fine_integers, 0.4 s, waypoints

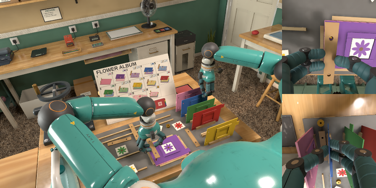R 524 -276 1009, 1 1 -100, -100 1 -1, 0, tips 0 -6 145, 12 7 146, -12 7 146. L 373 84 945, 1 -4 -100, -1 -100 4, 14, tips 0 17 130, 12 -14 130, -12 -14 131. Base. Camera -157 262 1638, 78 -23 -59, -35 -93 -10
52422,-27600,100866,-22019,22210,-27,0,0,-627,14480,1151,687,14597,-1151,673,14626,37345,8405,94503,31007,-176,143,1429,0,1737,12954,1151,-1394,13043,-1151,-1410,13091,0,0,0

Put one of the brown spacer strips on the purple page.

52431,-27595,100874,-22011,22210,-32,0,0,1645,13109,1152,-946,13778,-1151,-1061,13699,37360,8417,93758,31005,-173,144,0,0,1492,12797,1152,-1136,13006,-1151,-1300,13026,-10,25,-1
